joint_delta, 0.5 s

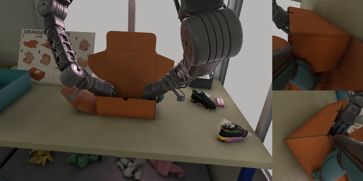R joints -11 47 -55 106 71 -40 -139, 162 -87 40, 40 45 -80, -82 56 -10, 10, tips 15 34 123, 20 60 125, 4 59 124, -13 59 121. L joints -40 13 -67 79 -94 -77 60, -9 61 30, 38 61 -70, -82 57 5, 0, tips 17 -44 120, 20 -58 124, 4 -55 123, -12 -57 122. Torso joints 577. Base. Camera -333 -773 495, 45 78 -43, 87 -49 4

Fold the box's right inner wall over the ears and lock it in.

R504484493461516520458496t501503499i500497500m500501501r500500500 L504492500479491488502500t501487495i500512496m500502499r500500500 T499 B500500500
